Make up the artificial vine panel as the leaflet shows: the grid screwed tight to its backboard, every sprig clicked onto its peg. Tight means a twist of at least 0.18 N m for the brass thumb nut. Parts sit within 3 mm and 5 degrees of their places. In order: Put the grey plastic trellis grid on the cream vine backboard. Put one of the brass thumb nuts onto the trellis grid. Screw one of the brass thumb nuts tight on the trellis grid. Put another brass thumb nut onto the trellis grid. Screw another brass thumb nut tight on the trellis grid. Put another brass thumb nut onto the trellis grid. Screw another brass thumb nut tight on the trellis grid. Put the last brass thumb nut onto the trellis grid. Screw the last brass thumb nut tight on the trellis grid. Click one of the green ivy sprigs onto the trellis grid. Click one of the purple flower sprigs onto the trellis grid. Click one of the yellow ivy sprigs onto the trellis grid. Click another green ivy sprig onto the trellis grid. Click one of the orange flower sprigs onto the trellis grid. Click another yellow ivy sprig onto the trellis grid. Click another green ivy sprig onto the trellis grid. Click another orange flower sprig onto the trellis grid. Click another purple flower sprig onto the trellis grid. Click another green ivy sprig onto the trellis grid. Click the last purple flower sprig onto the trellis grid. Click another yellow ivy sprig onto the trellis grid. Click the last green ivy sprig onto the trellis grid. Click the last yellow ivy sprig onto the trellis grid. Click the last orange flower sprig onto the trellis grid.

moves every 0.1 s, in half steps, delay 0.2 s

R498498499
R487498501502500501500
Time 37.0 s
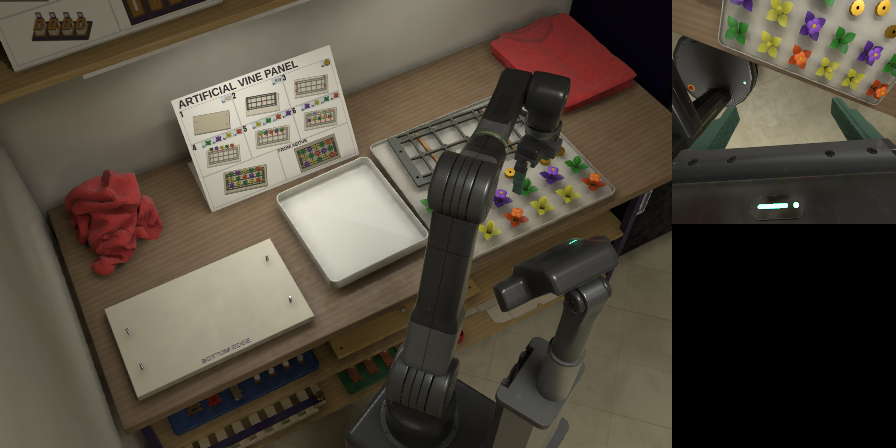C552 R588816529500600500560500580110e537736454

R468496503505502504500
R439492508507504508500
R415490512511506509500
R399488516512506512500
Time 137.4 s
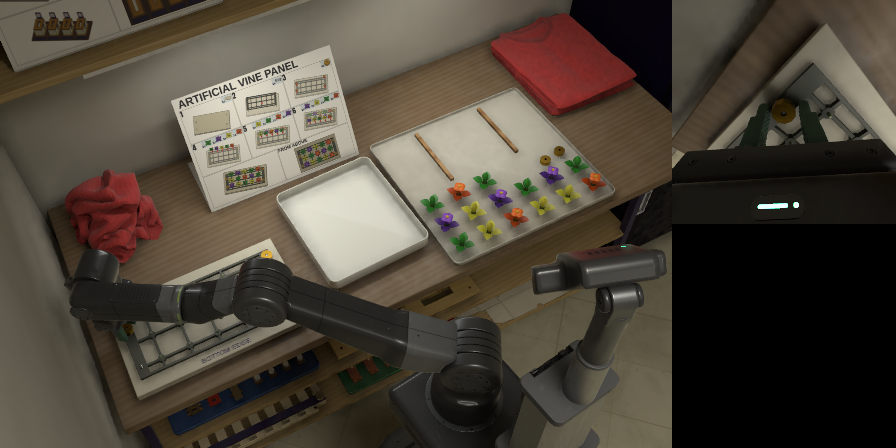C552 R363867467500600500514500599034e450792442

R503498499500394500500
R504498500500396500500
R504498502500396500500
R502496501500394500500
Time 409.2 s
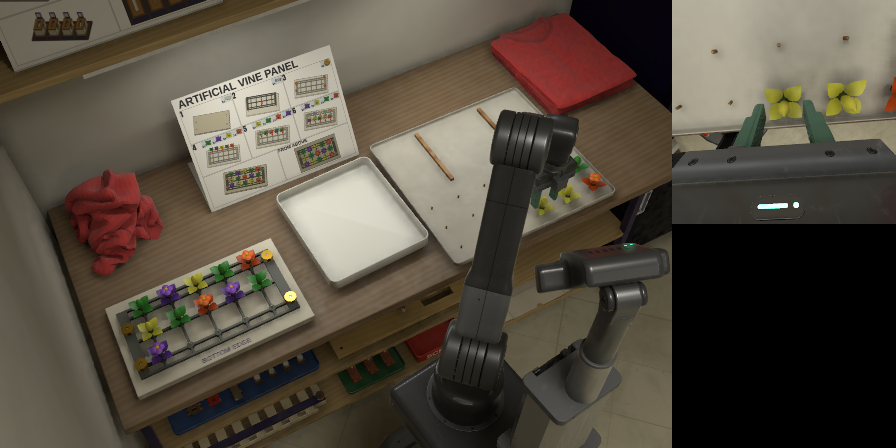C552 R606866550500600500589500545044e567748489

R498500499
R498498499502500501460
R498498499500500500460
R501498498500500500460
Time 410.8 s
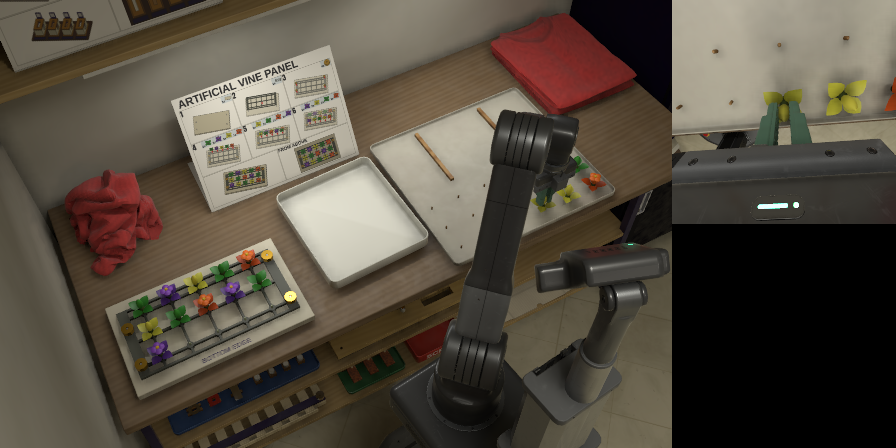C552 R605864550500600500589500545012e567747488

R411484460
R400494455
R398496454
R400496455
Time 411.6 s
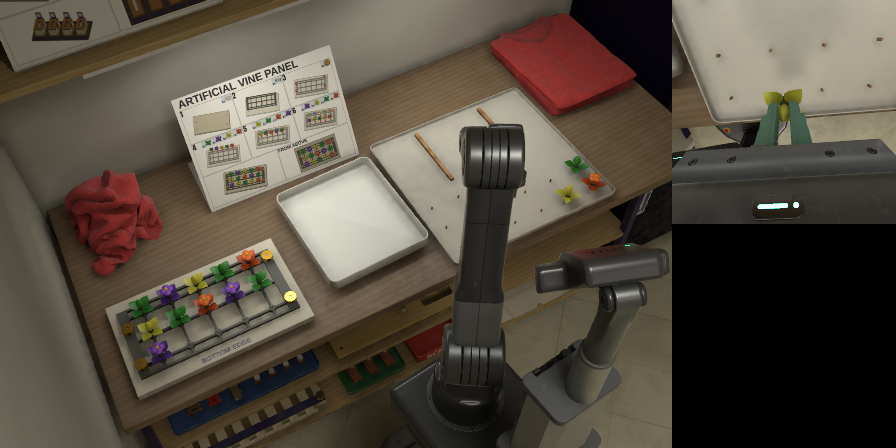C552 R571856535501600500589499545012e550736468

R400498455
R400498455
R400496455
R400496455
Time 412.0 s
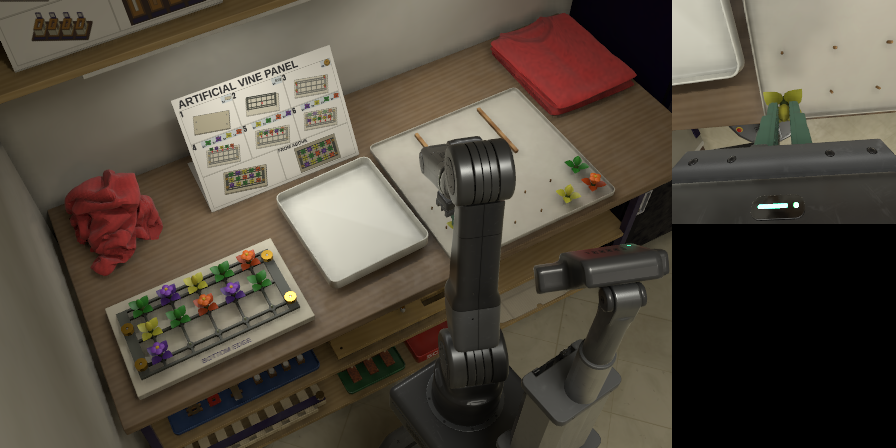C552 R549855525501600500589499545012e543733458

R399498456
R399498456
R397496456
R397496456
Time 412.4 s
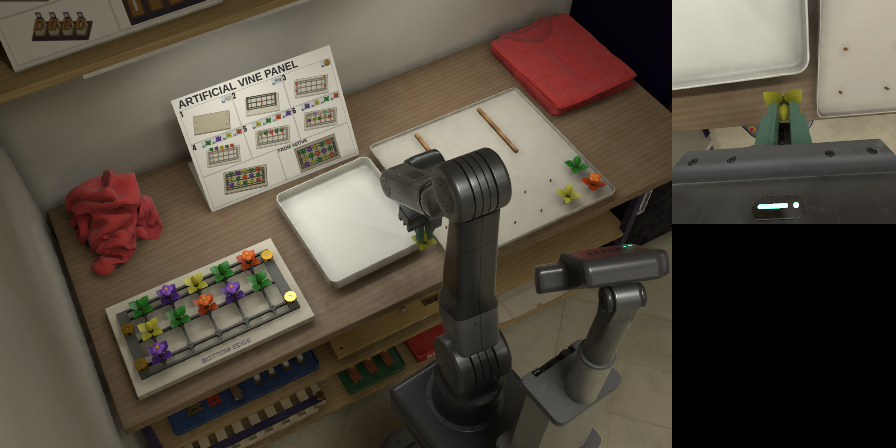C552 R528855515501600500589499545012e539732450

R399496456
R399498456
R399498456
R399498456
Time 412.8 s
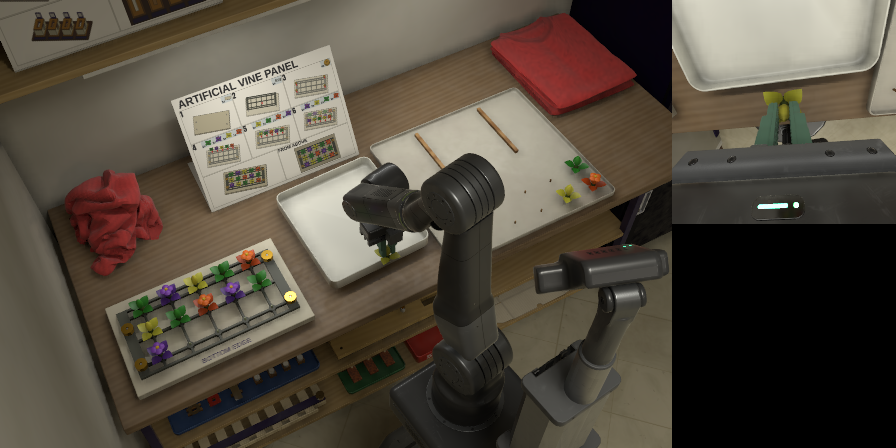C552 R506854506501600500589499545012e536731446

R399496456
R399496456
R396498457
R396498457
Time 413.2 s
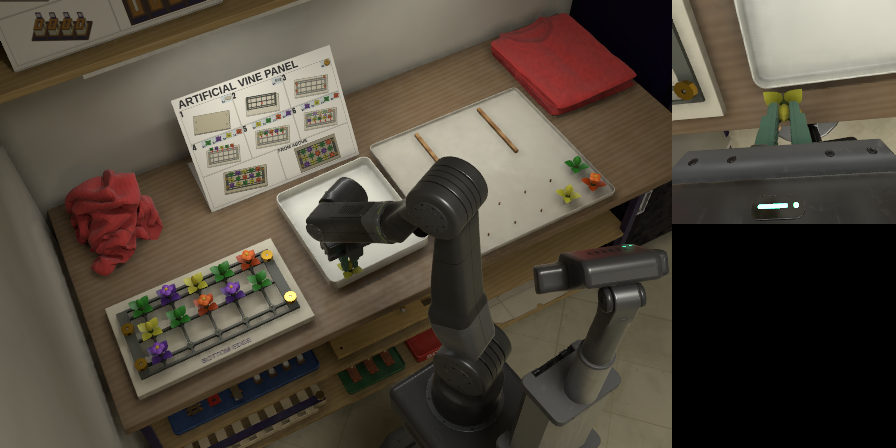C552 R485854496501600501589499545012e529732445

R399498456
R399498456
R399498456
R399496456
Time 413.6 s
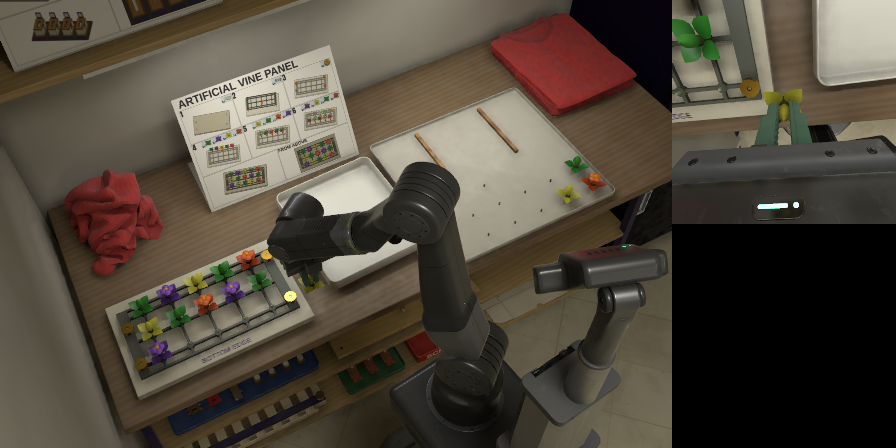C552 R466853488501600500589499545012e519734445

R398496458
R399498456
R399498456
R402496455
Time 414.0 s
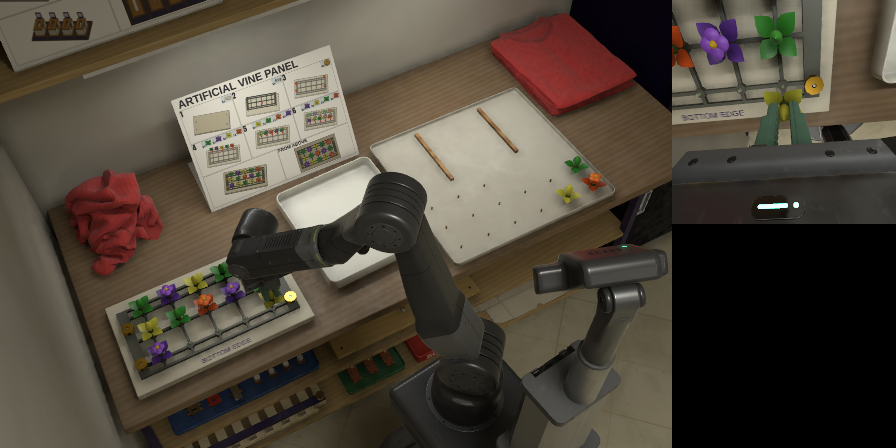C552 R444853479501600500589499545012e507739443

R403496456
R403498456
R403498458
R413500460
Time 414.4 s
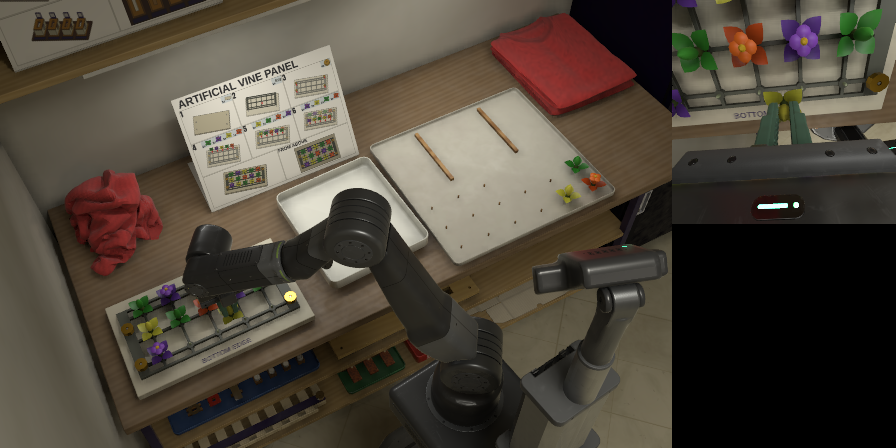C552 R420853468501600500589499545012e493745440

R427506467
R456514480
R482520492
R498512499
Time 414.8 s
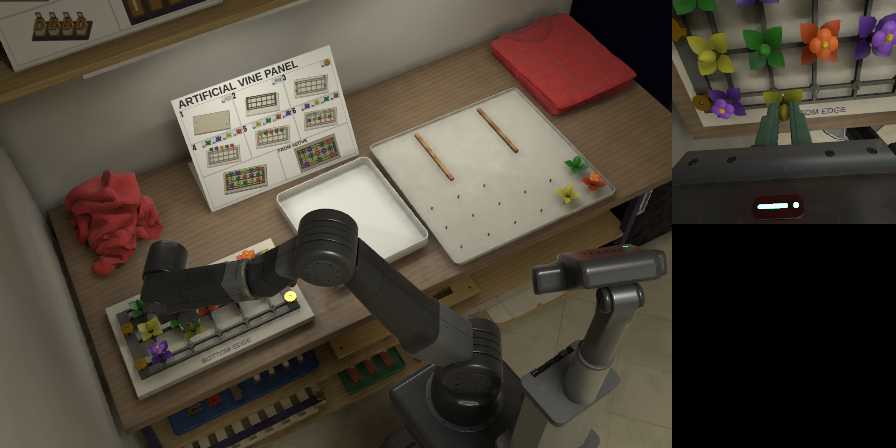C552 R401853460501600500589499545012e480753437

R503504499
R503498499
hold
hold
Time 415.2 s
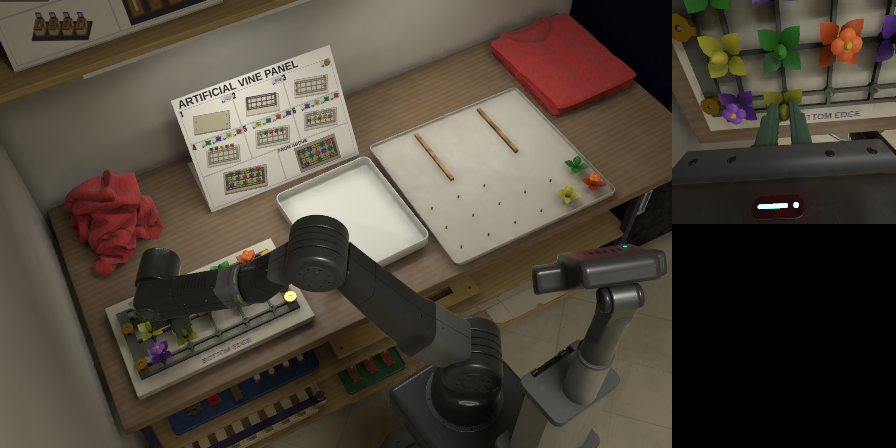C552 R398856459500600500589500545012e478756437

hold
R504498502
R505498502
hold
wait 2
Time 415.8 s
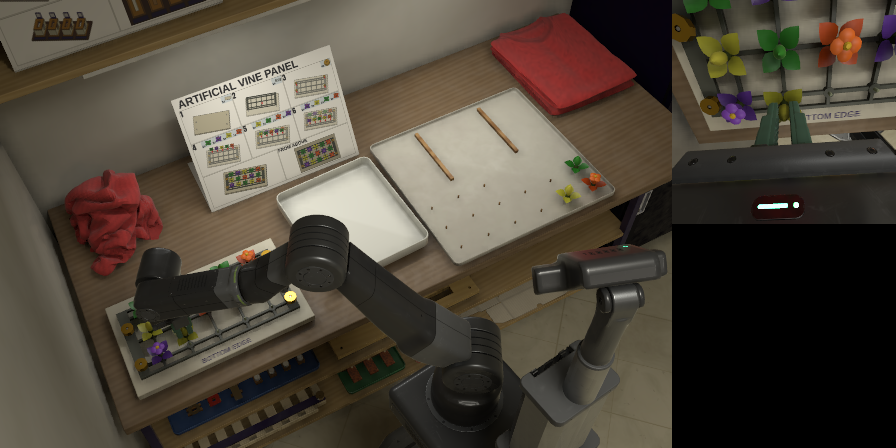C552 R398856459500600500589500545012e478755437

R504504495
R506510492
R507516494
R505518498
R502518501
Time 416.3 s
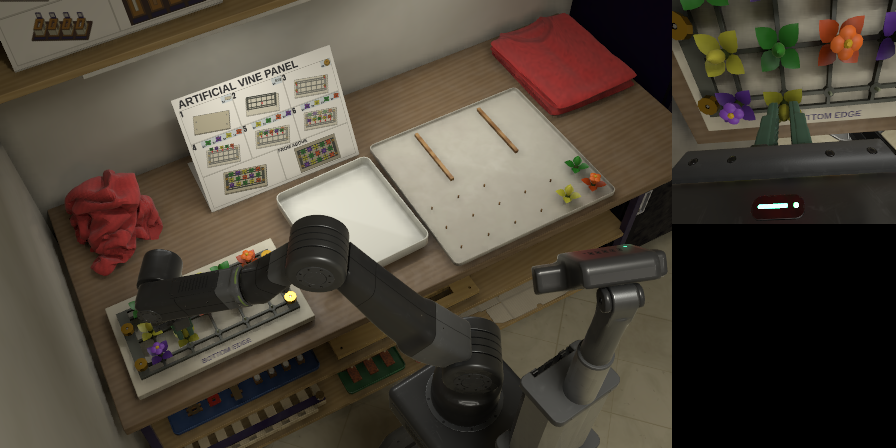C552 R399857458500600500589500545012e478756437

R503518499
R503510499
hold
R503500499
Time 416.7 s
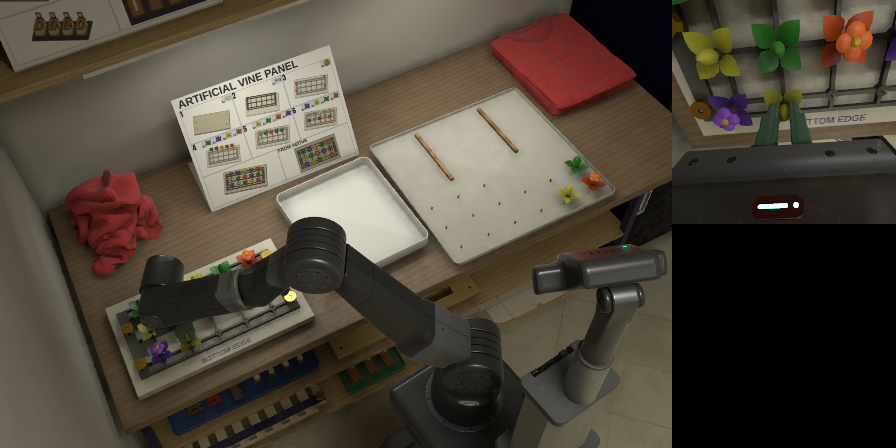C552 R399861458500600500589500545012e477757437

R503496499
hold
hold
R503498499
R503500499500500500532
R503502499
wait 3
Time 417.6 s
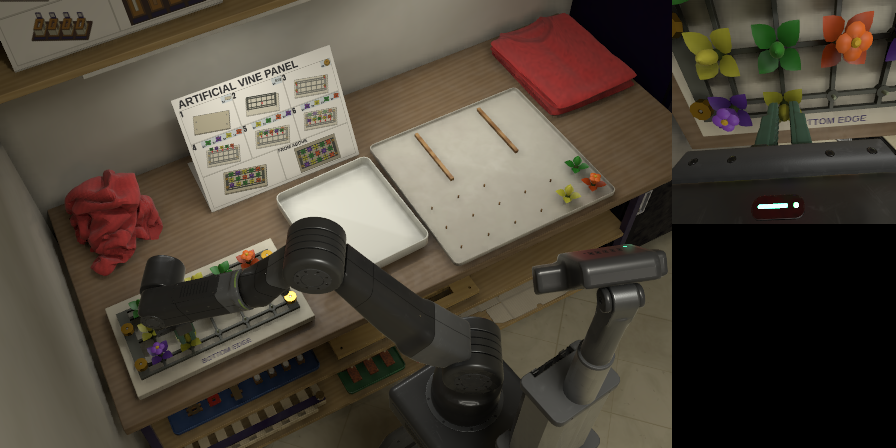C552 R399861458500600500589500545012e477757437

hold
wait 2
R503478499
R504456500
R513438506
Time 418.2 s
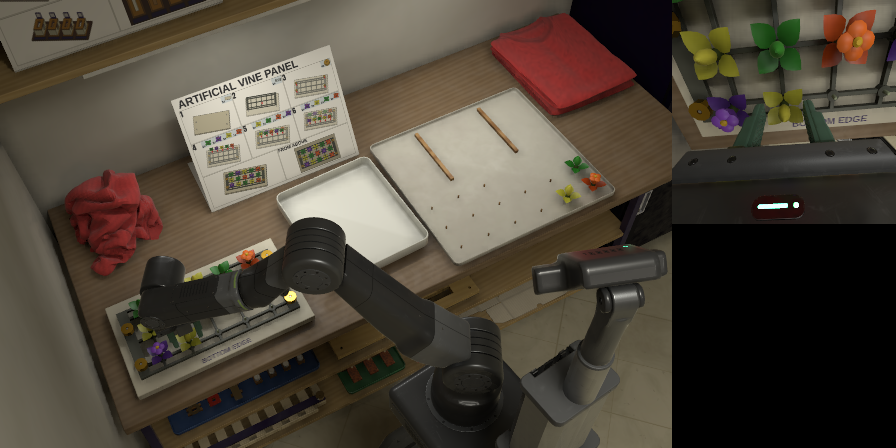C552 R399862458500600500589500545044e476757437

R527432512
R556444527
R580464541
R594486549
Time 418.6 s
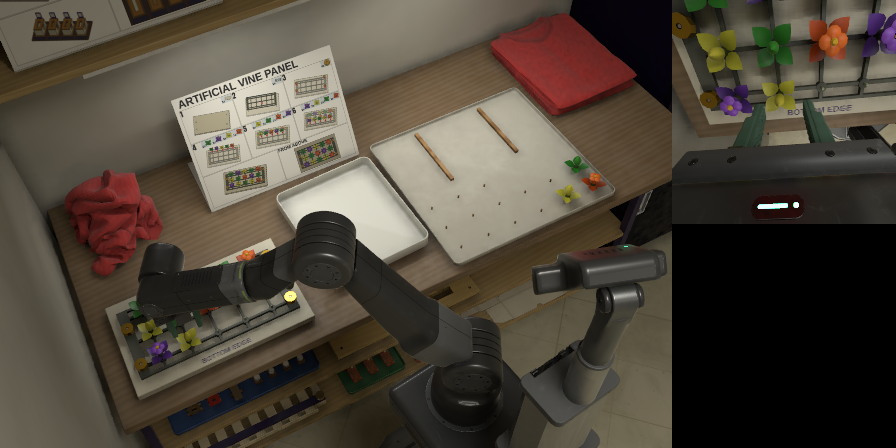C552 R401850459500600500589500545044e482752437

R598498551
R600504552
R600504552
R600504550
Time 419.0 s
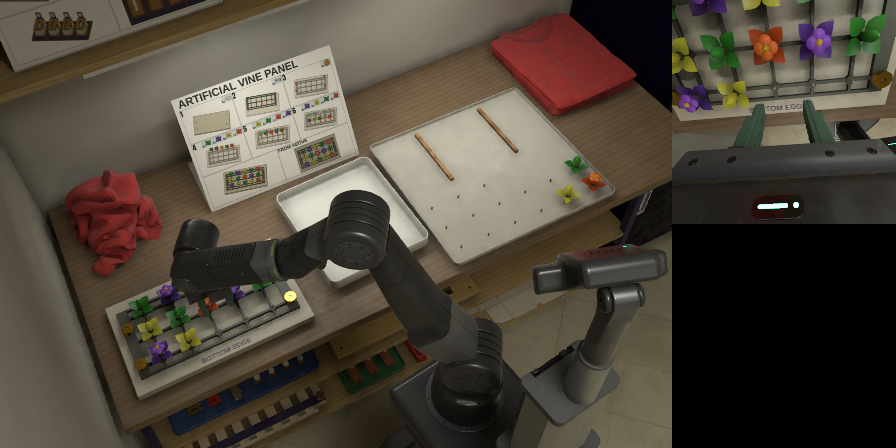C552 R420846469500600500589500545044e496743440

R599504549
R598504551
R600504552
R600504552
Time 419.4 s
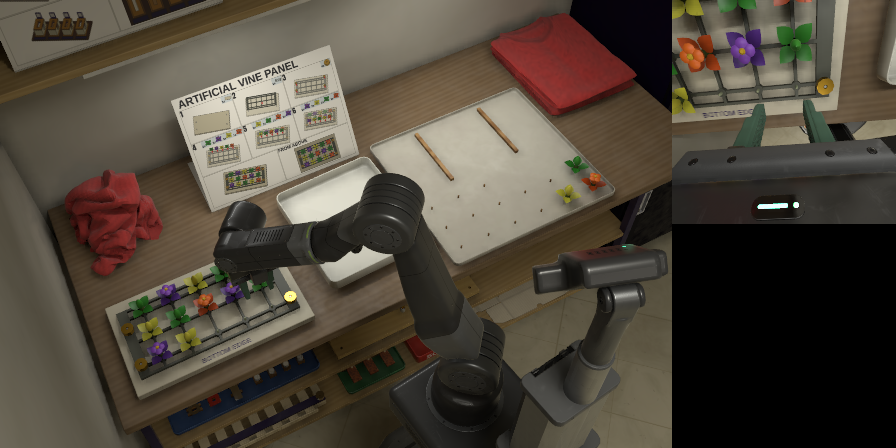C552 R441848480500600500589500545044e509738443

R600504552
R600504552
R598504551
R598504551
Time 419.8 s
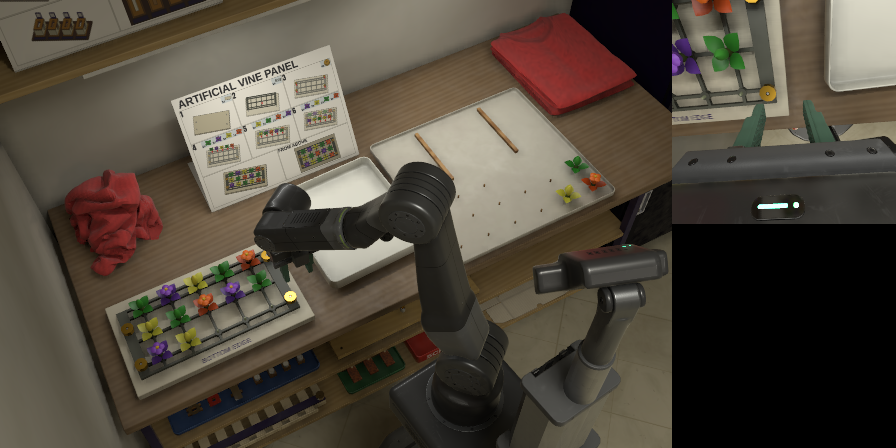C552 R462849491500600500589500545044e520734445

R598504551
R600504552
R599504553
R597504553
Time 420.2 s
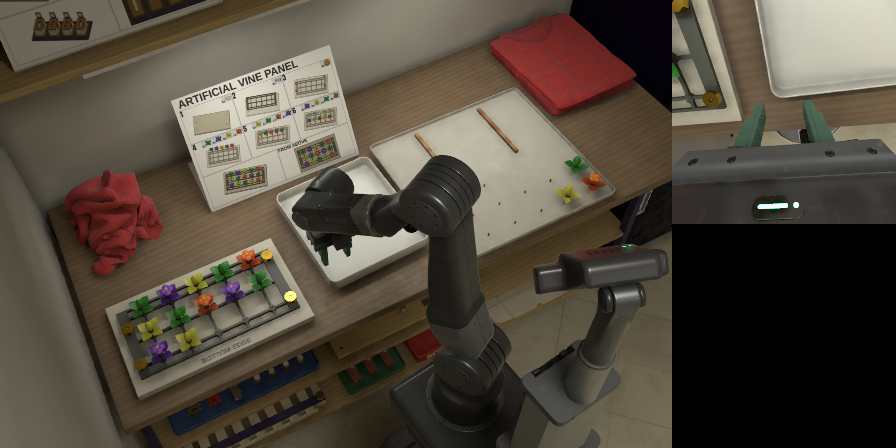C552 R483850502499600500589501545044e528733447

R597504553
R598504551
R600504552
R599506553
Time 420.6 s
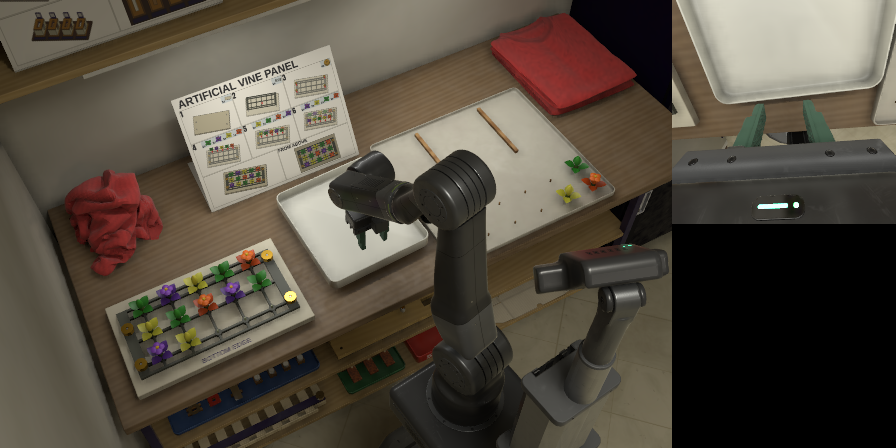C552 R504851513499600500589501545044e534732450

R596506554
R596504554
R597504553
R599504553
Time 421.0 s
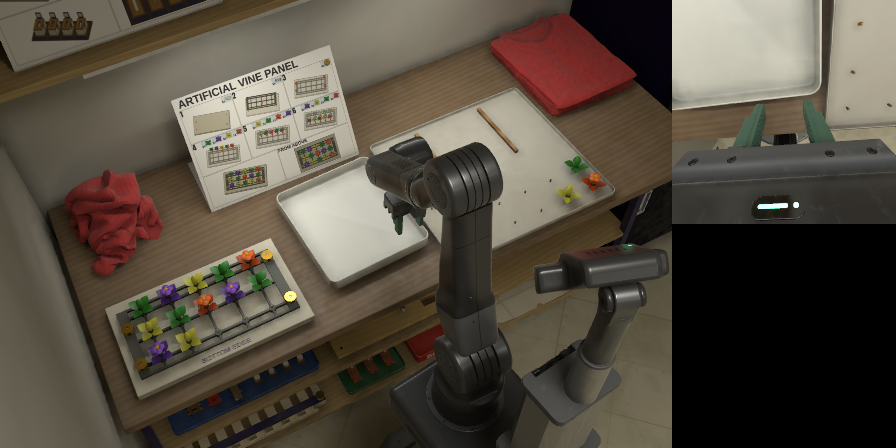C552 R524852524499600500589501545044e538733455

R599504553
R597504553
R597504553
R597504553
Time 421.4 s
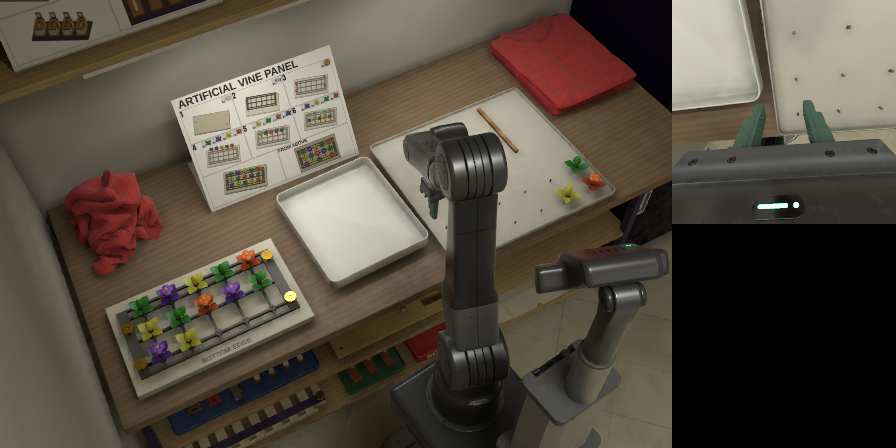C552 R545853535499600500589501545044e542735464

R599506553
R597504553
R597504553
R598504551
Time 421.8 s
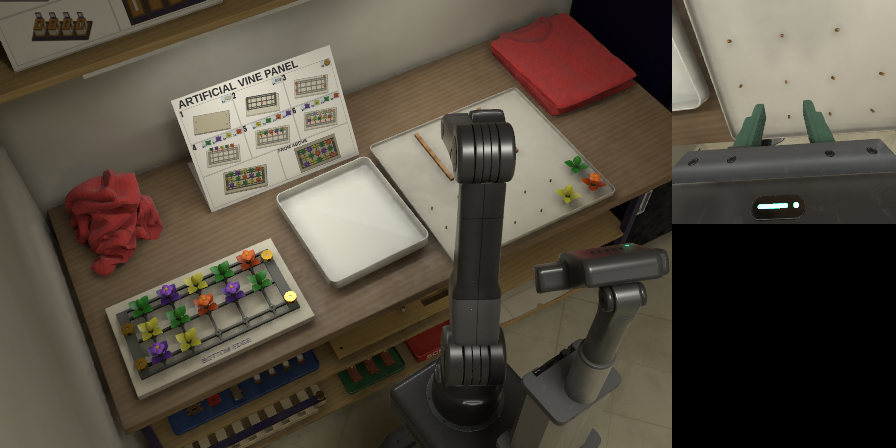C552 R566854546499600500589501545044e549739475

R598504551
R596504550
R596504550
R596504550
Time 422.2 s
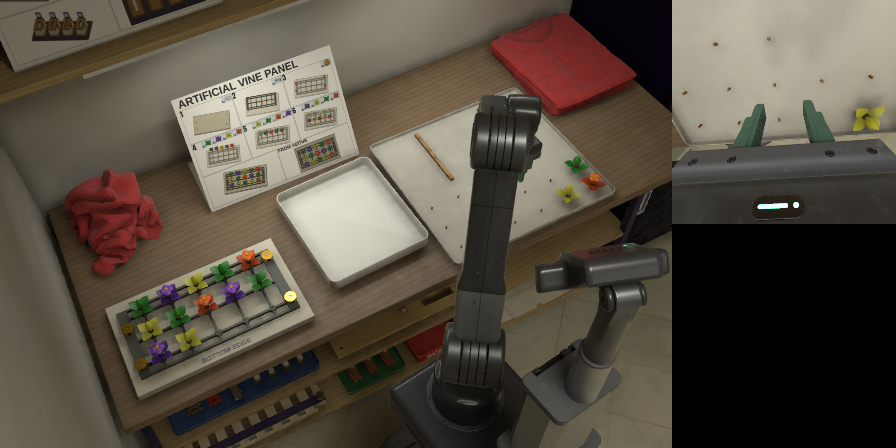C552 R588855558499600500589501545044e558745487

R596504550
R594504549
R594504549
R591504546
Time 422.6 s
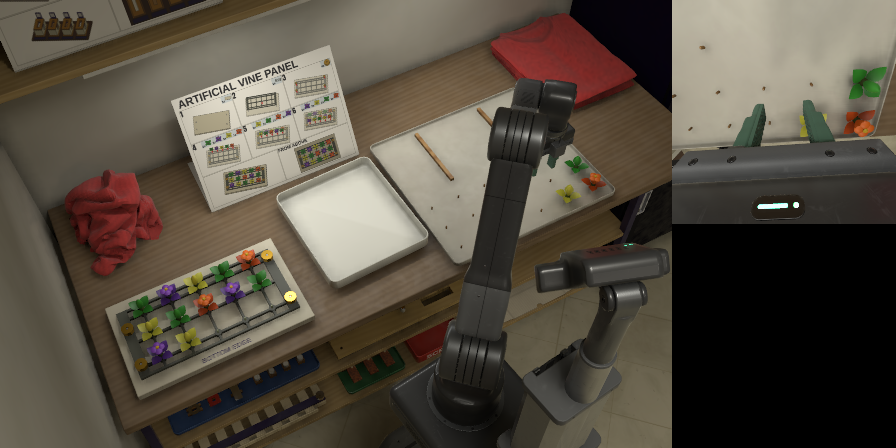C552 R608857569499600500589501545044e569754497

R582504542
R559502529
R537500519
R516498507
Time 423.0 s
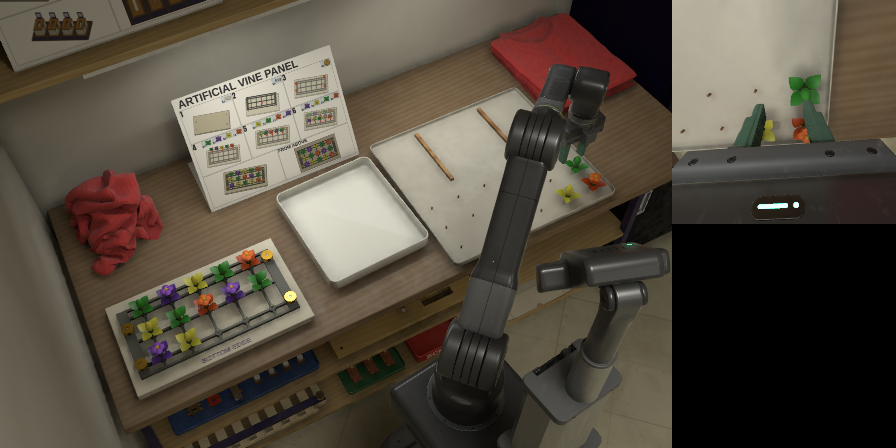C552 R628858579500600500589501545044e580767507

hold
R499498497
hold
hold
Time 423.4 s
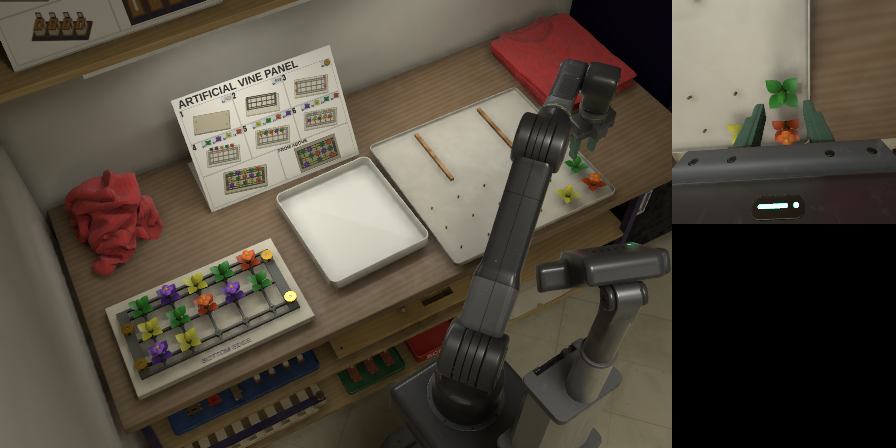C552 R633858582500600500589500545044e583771509

hold
R497498497
R495498496
hold
R499498497
hold
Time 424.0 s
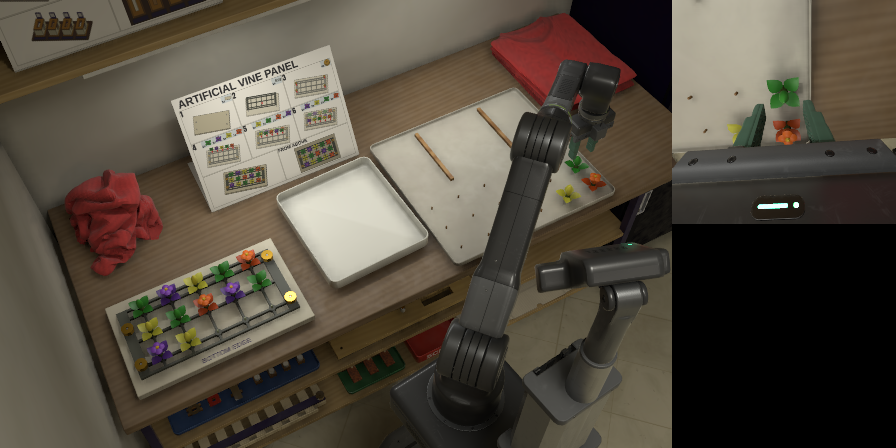C552 R633858582500600500589500545044e582770509

hold
R498512499
R498526499
R498534499500498500500
R500534500
R498530499
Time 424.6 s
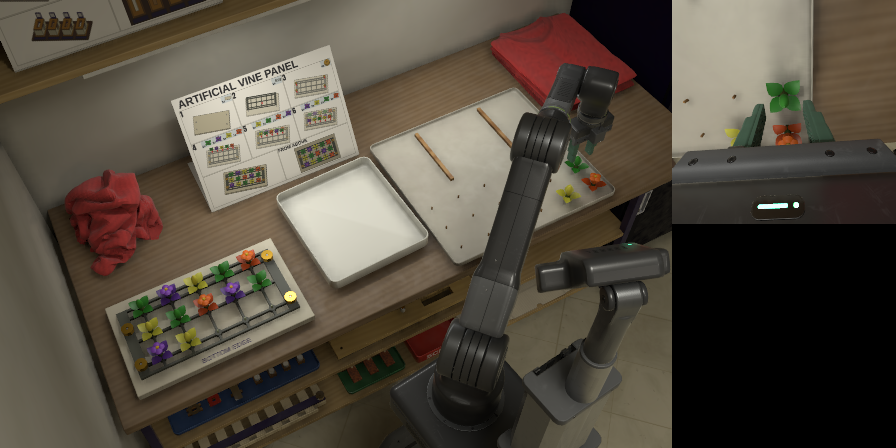C552 R632862582500600500589500545044e583771510

R499522497
R499510497
hold
hold
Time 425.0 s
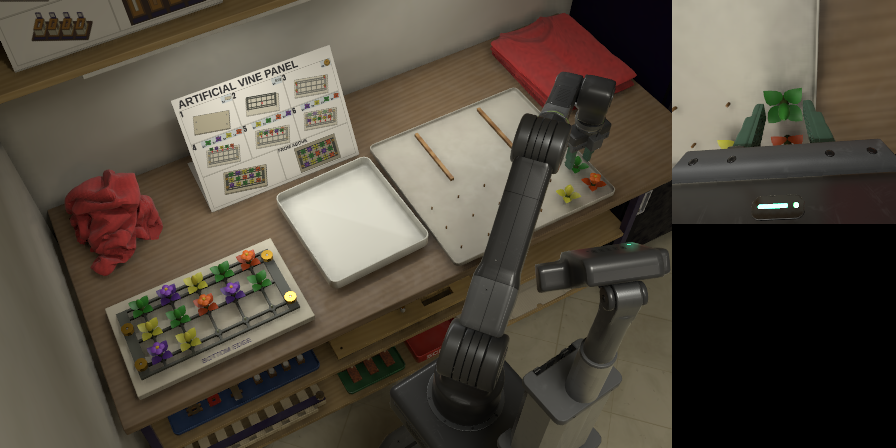C552 R632868582500600500589500546044e583774511

R499498497500500500460
R499498497500500500460
R501498498500500500460
R501498498500500500464
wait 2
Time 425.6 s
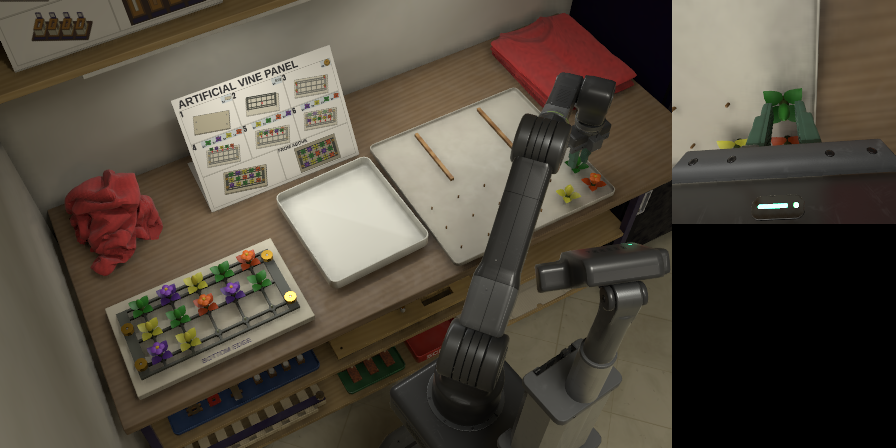C552 R632868582500600500589500546014e583774512

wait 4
R499478497
R494458495
R477444487
R456446476
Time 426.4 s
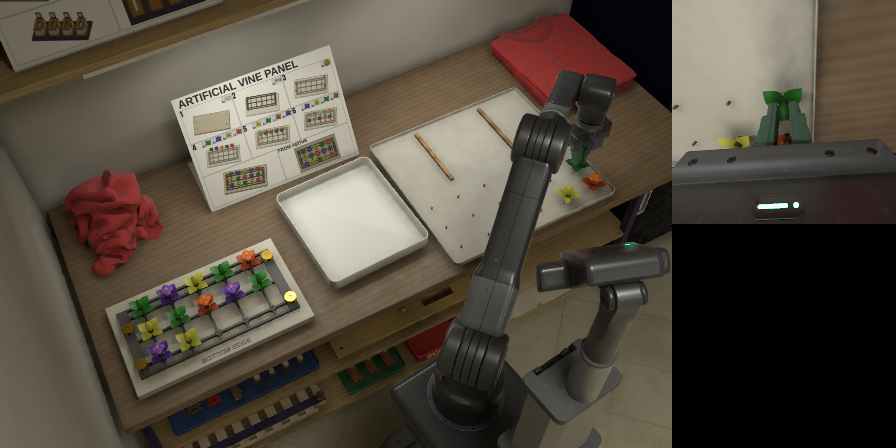C552 R633865582500600500589500546012e583774511

R430462460
R409484450
R399494446
R400496444
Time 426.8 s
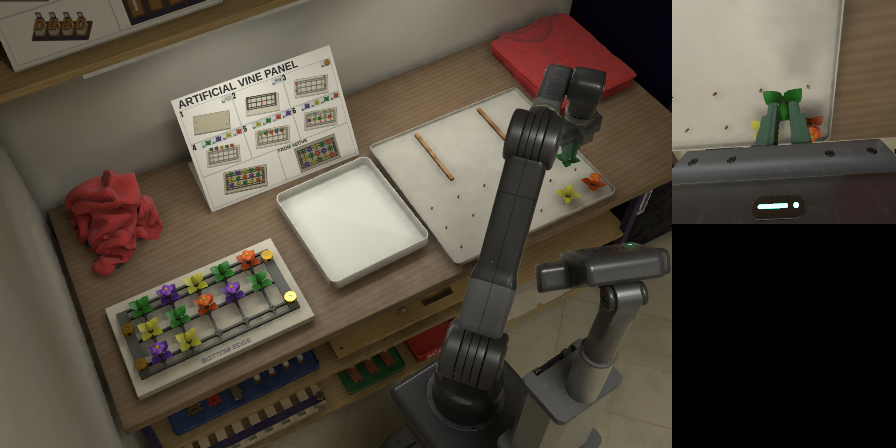C552 R621857576500600500589500546012e577763505

R400496444
R400496444
R399496446
R400496444
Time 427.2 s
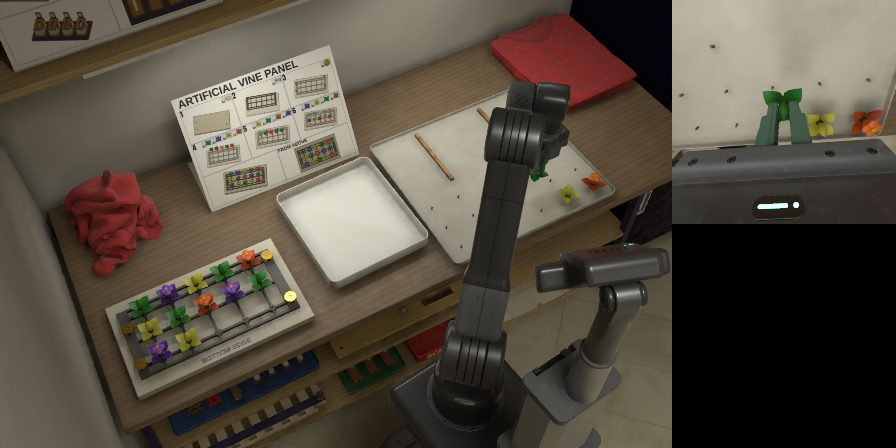C552 R600856565500600500589500546012e565751494

R400496444
R400496444
R399496446
R399496446
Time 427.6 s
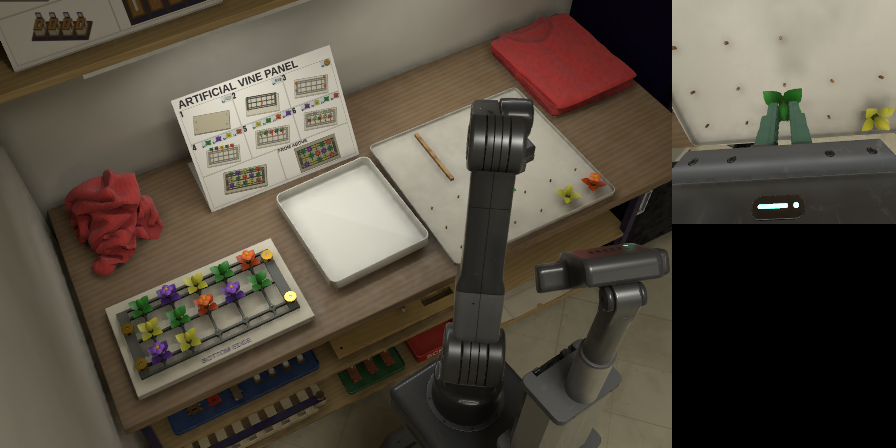C552 R578856553500600500589500546012e555743484

R399496446
R398498443
R398498443
R400496444
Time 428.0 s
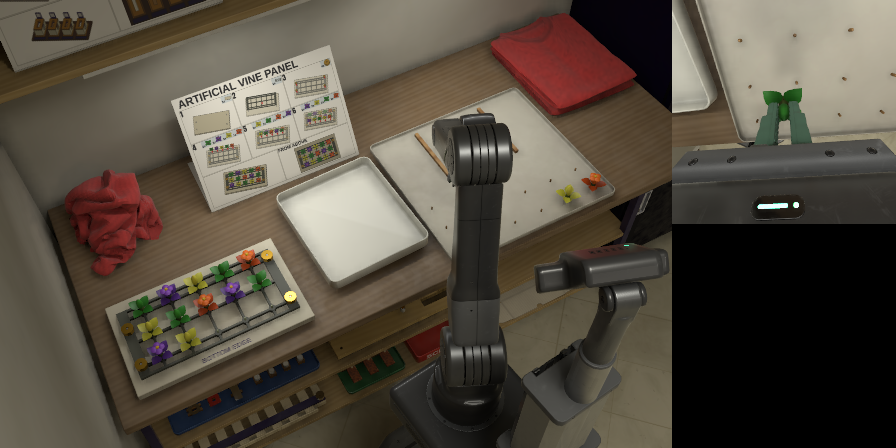C552 R557855542500600500589500546012e546738473

R399496446
R399496446
R399498446
R399496446
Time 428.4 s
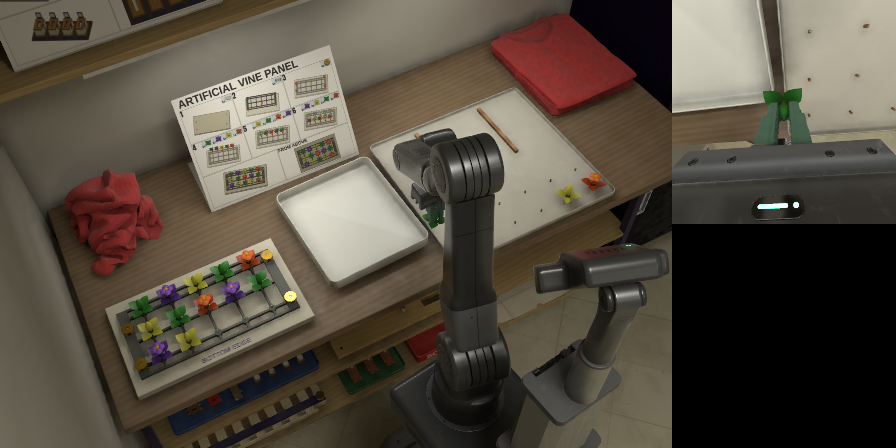C552 R535855530501600500589499546012e540734462

R399496446
R399496446
R399498448
R399498448
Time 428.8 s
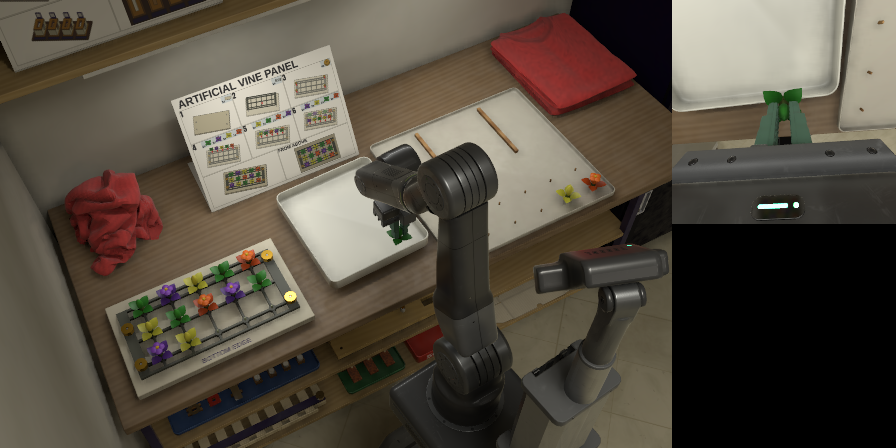C552 R514854518501600500589499546012e535733454

R399498448
R399496448
R399496448
R399498446
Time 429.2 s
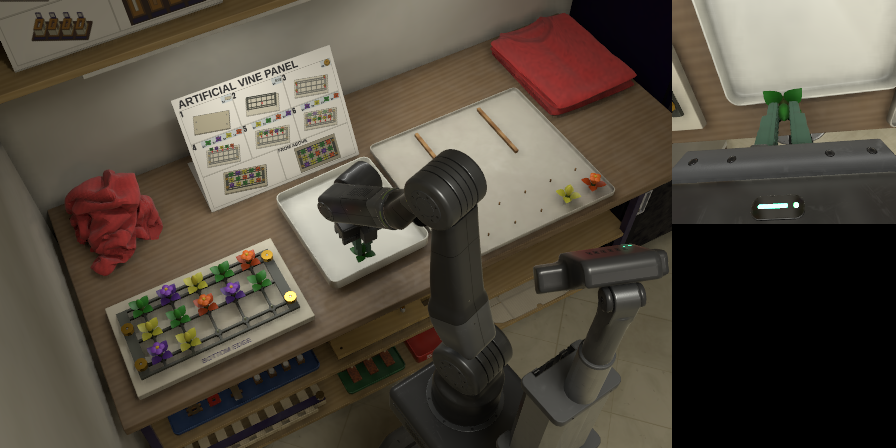C552 R492854507501600500589499546012e530733450

R399498446
R399496448
R399496448
R399498448
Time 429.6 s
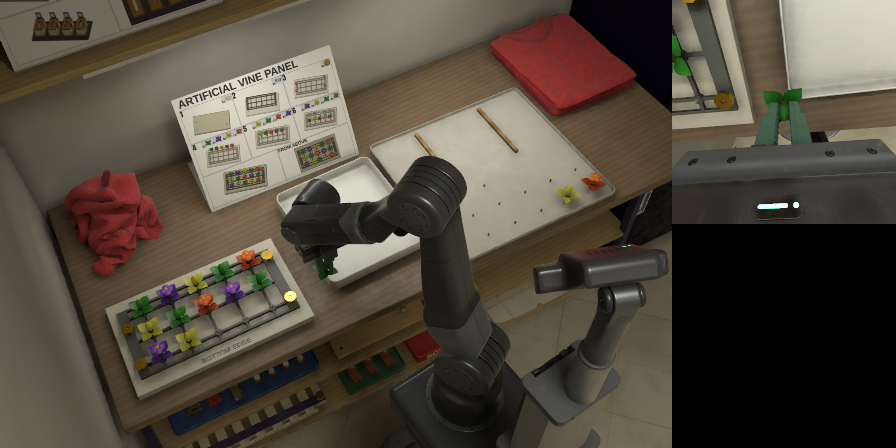C552 R471854495501600500589499546012e523734447

R399498448
R399496448
R399496448
R399498448
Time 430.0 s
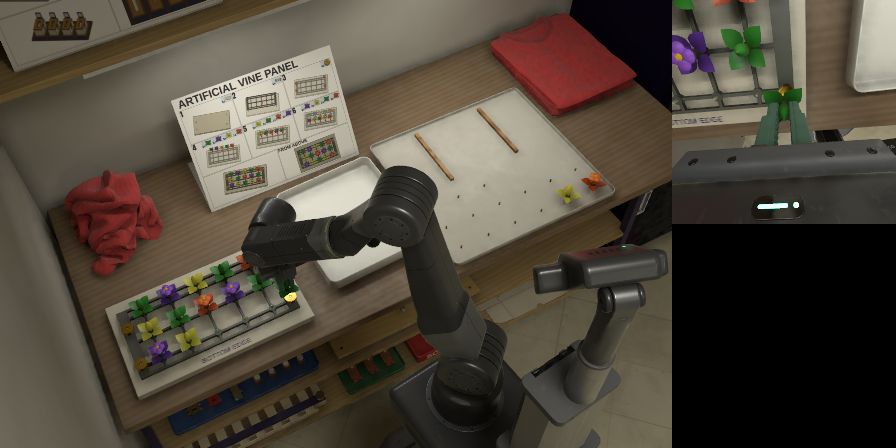C552 R449853484500600500589499546012e512737445

R401498447
R403498447
R410500451
R422506458
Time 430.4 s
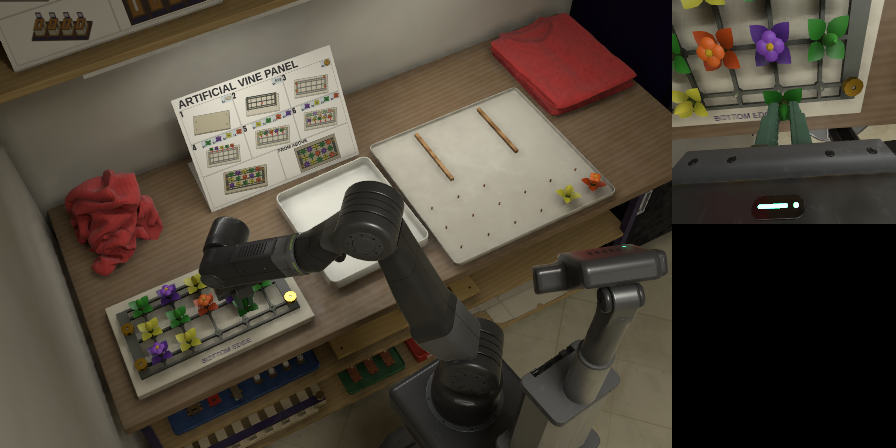C552 R428853472501600500589499546012e500742442

R452514474
R481520489
R498514499
hold
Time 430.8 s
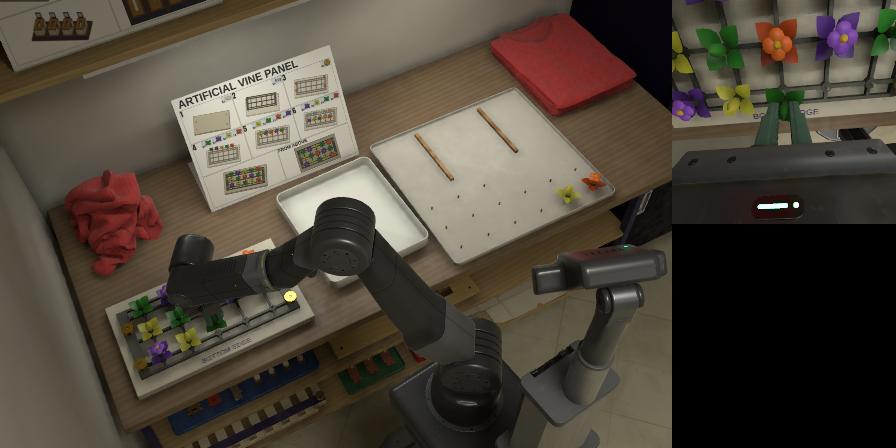C552 R414855465500600500589500546012e489748439

hold
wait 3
R505498502
hold
hold
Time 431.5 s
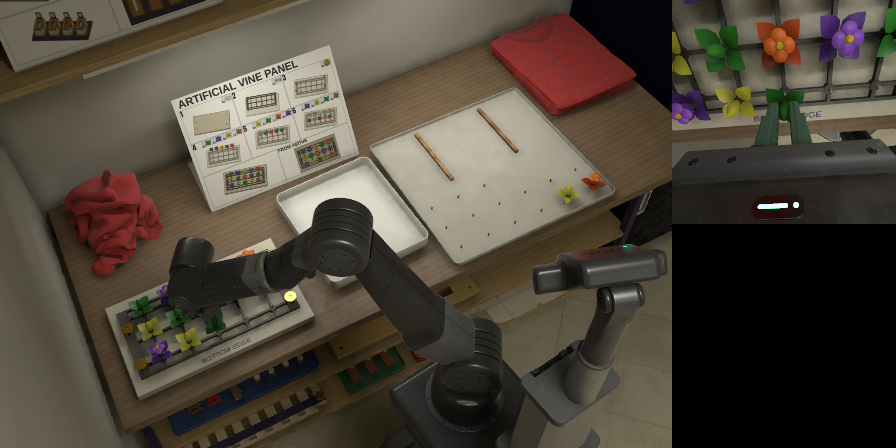C552 R413857465500600500589500546012e488748439

hold
R503502499500486500500
R500508500500476500500
R500514500500476500500
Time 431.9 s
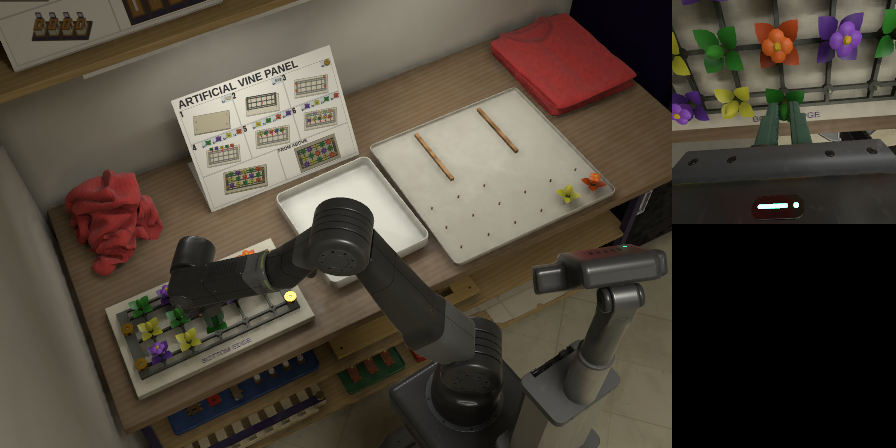C552 R414857465500600500589500546012e488748440

R502518501500484500500
R503518499500492500500
R503518499
hold
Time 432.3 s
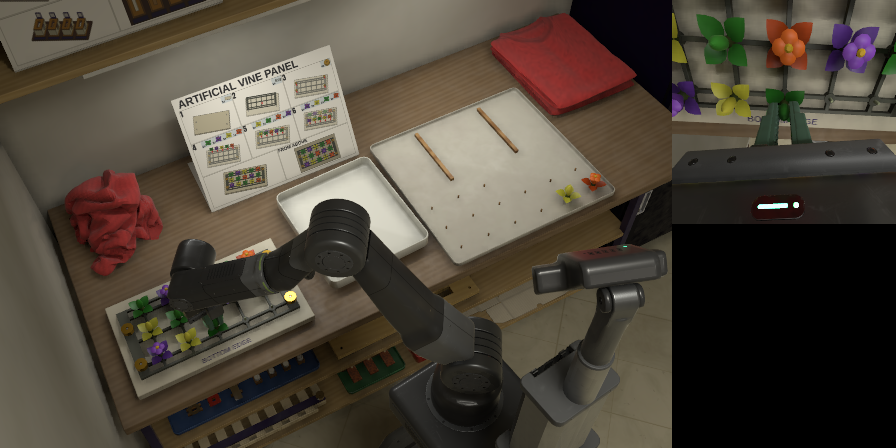C552 R414860465500600500581500559012e486749440

hold
R503502499
R503498499
R503496499
